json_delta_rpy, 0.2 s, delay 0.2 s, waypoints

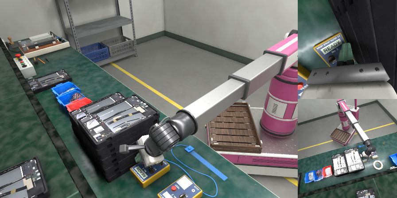R 745 858 71, 53 -22 -82, 44 -76 48, 0. Camera 579 1409 715, 17 -81 -56, -98 -16 -8

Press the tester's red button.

{"arm": {"position": {"x": -39.7, "y": -4.9, "z": 77.8}, "rotation": {"roll": 0.0, "pitch": -0.1, "yaw": 0.0}, "grip": 0.43}}
